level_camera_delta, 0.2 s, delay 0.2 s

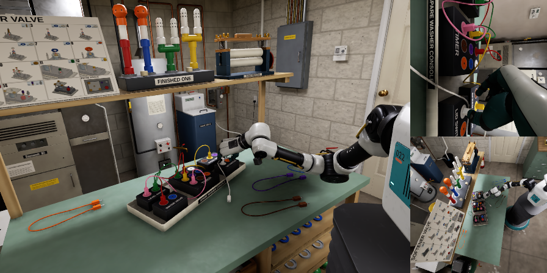R 68 437 947, -11 74 66, -99 -7 -9, 16, tips 15 25 125, 15 69 125, 6 43 74, -10 40 66, -21 39 60. Base. Camera 547, -2 32 95, 100 6 0

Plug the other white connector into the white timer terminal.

R502515449432507497501t500500500i500500500m500500499r500500500l499500499 B500500500
